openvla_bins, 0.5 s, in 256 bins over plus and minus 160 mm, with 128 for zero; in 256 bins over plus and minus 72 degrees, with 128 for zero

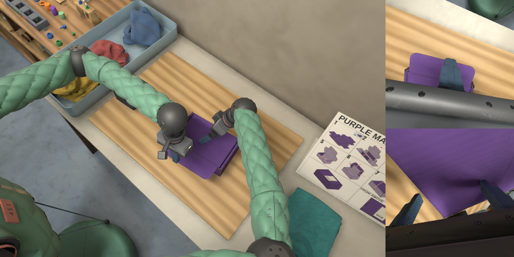R 69 11 1147, -50 35 79, -53 60 -60, 110. L -56 103 987, 1 64 77, -82 -43 37, 0. Base. Camera 1108, -1 -48 -88

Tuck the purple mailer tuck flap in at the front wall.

128 128 128 128 128 128 255 141 160 176 118 118 132 0 128 128 128
